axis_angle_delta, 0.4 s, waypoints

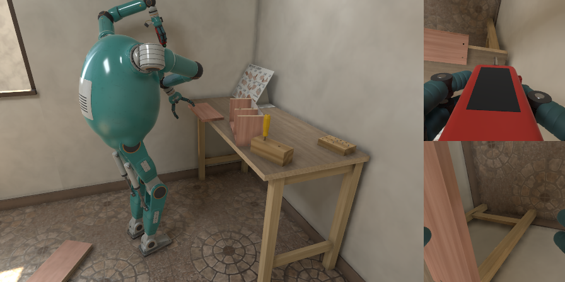R 411 100 795, 53 -15 -84, -76 37 -54, 118, tips 0 -70 146, 12 66 147, -12 65 147. L 421 351 1230, 31 3 -95, 21 97 10, 35, tips 0 26 144, 12 -26 146, -12 -26 146. Base. Camera -533 -1302 1325, 59 70 -41, 77 -64 1

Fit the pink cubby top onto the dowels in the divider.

right position: 2.2 -1.1 -0.6; rotation: -0.33 -0.88 0.33 26.6; gripper: 8.8; thumb: 0.0 1.2 0.0; index: 0.0 -2.0 0.0; middle: 0.0 -2.0 0.0
left position: 0.0 0.0 0.1; gripper: 2.0; thumb: 0.0 -4.5 -2.7; index: 0.0 3.8 -1.7; middle: 0.0 3.8 -1.7
base: 0.0 0.0 0.0
